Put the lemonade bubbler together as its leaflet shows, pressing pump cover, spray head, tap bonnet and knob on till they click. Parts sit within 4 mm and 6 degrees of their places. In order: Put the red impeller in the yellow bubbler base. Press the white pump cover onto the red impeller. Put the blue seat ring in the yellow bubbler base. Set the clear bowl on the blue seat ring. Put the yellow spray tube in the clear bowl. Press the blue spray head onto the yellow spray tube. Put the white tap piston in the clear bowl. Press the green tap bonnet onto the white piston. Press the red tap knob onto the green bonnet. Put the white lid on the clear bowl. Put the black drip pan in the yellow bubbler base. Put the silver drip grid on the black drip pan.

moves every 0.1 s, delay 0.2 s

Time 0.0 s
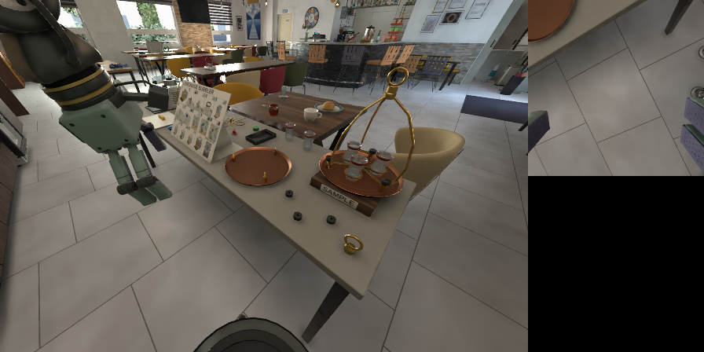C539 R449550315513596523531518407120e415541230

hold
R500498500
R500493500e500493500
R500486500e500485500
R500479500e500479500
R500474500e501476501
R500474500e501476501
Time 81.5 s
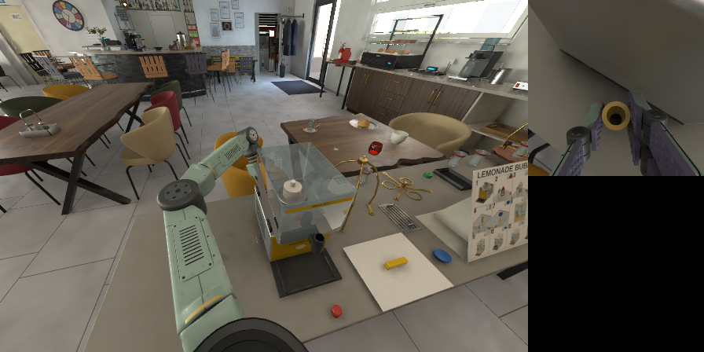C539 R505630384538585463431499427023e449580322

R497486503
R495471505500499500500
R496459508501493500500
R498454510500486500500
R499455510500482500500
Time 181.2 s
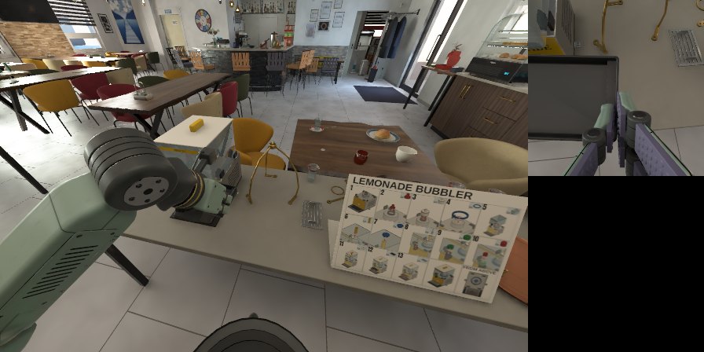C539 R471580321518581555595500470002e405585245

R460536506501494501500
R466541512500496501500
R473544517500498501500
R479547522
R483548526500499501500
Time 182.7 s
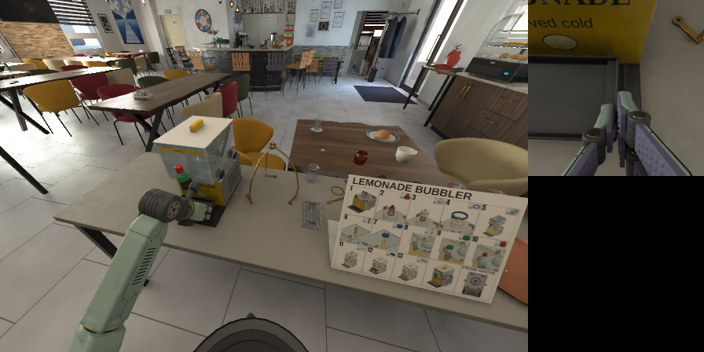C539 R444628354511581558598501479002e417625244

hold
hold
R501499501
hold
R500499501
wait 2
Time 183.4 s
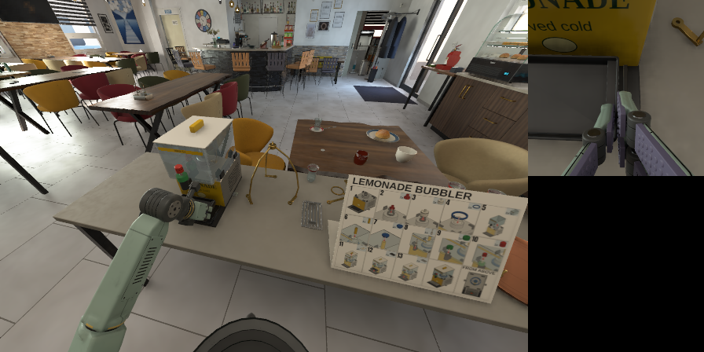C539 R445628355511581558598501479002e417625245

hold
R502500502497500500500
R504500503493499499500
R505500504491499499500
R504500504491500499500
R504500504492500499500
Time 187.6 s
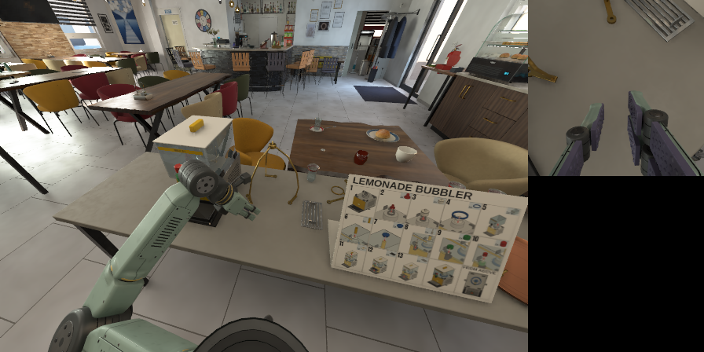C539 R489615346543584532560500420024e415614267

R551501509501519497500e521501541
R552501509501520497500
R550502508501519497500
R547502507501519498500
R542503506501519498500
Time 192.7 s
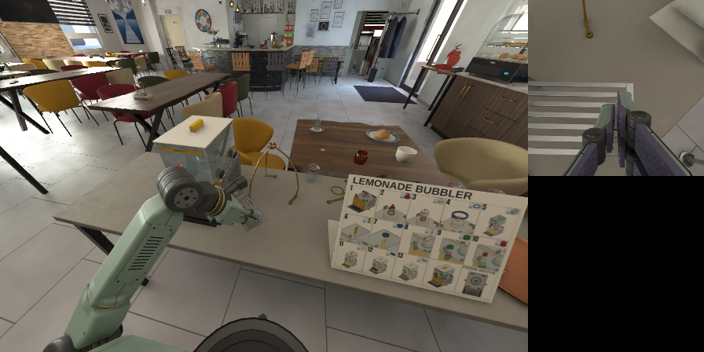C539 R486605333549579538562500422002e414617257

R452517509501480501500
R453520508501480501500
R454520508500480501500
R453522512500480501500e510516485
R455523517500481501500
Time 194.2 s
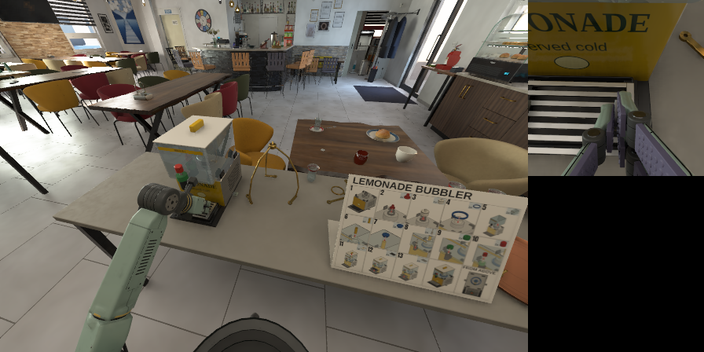C539 R442626361512579560598501479002e418627249

R501499504496499498500
R501499505496499498500
R502499504497500498500
R501502502
R500505501
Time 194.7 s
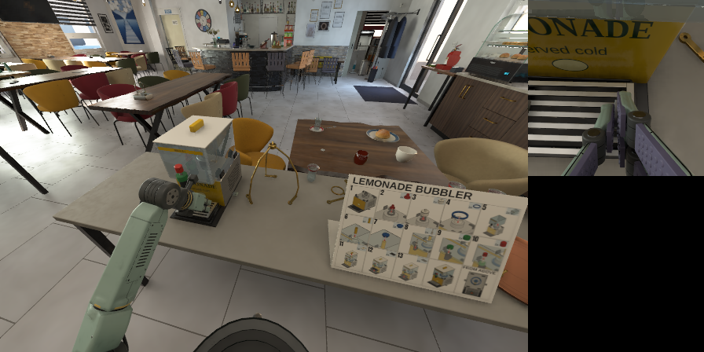C539 R443626362514581556598497480002e417625252

R497505504
R496502506
R498503504502500501500
R500505500504499502500
R501506497504499503500
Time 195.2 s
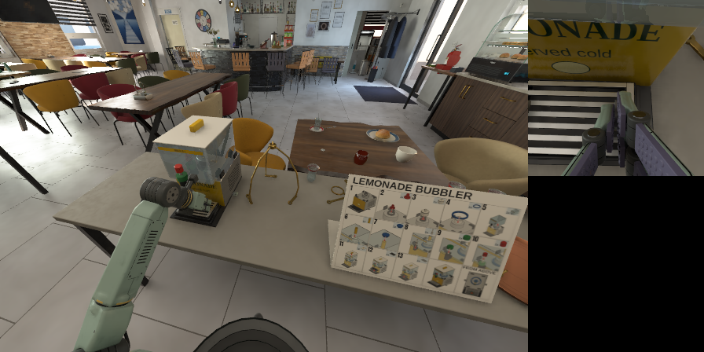C539 R442628364515582556598496480002e417625254

R502505497503500503500
R501503498
hold
R501500499
hold
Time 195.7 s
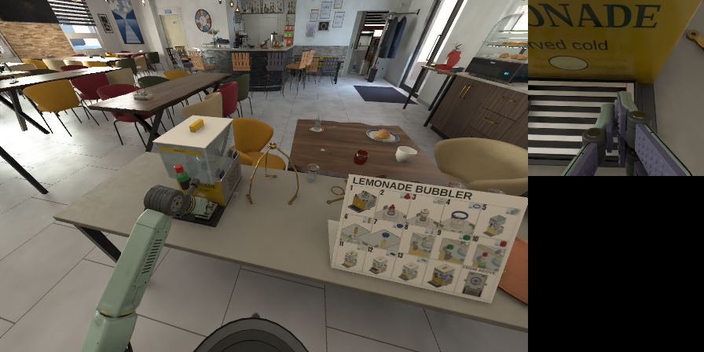C539 R442630363512579560598501480002e419628250

R500500500501500500500
hold
R500500500
R500500500500500500510
hold
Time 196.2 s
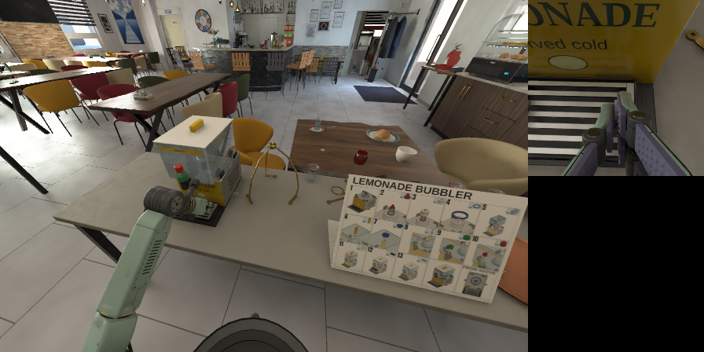C539 R442630363512579561598501480002e419629250

hold
hold
hold
hold
R498492490
R495485480
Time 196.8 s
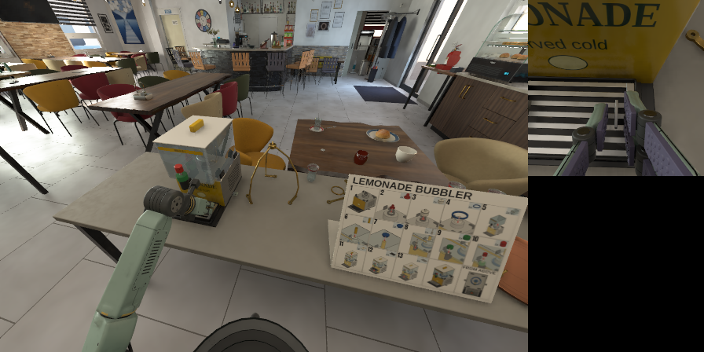C539 R442630363512579561598501480016e419629250

R488484468
R482489462
R477492458
R475491457499500500540e506505465
R473487460499500500540
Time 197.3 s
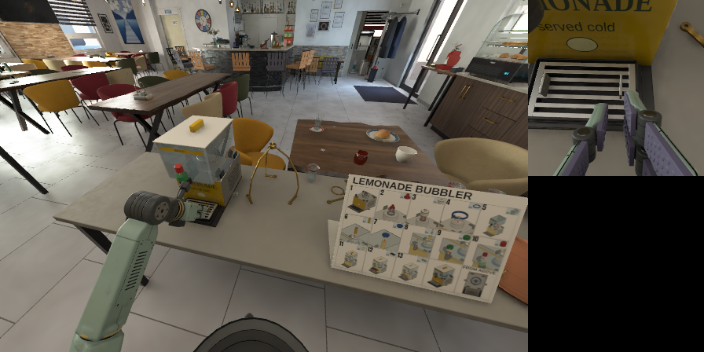C539 R438625351511578561598501480016e419628241

R471482466499500500540
R468475475499500500540
R469471485500501500540
R474473492500501500540
R481480496500500500535
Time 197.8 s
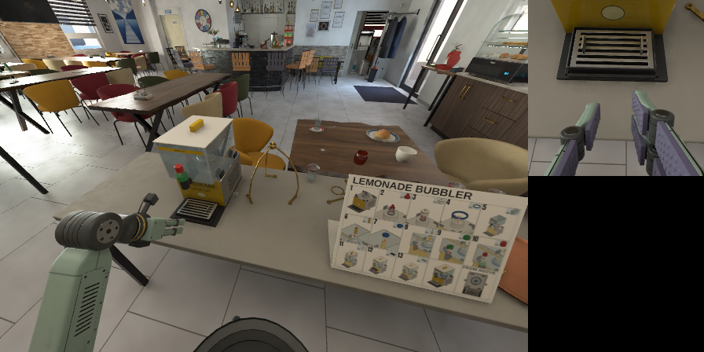C539 R424617333511579561598501480036e419627226

R490489498
hold
hold
hold
hold
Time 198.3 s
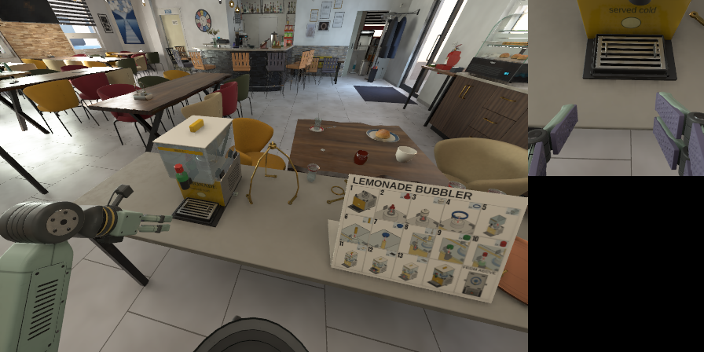C539 R415608330512579561598501480080e416620226

R499500500
hold
hold
hold
hold
hold
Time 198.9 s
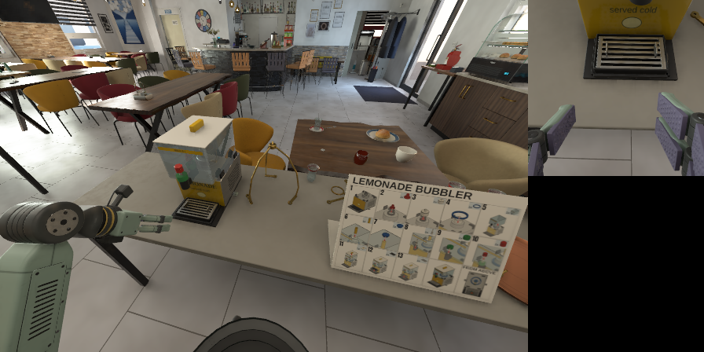C539 R415608330512579561598501480080e416620226

hold
hold
hold
hold
hold
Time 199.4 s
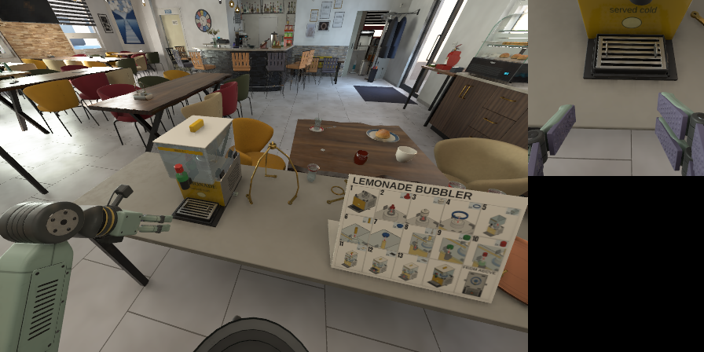C539 R415608330511579561598501480080e416620226

done
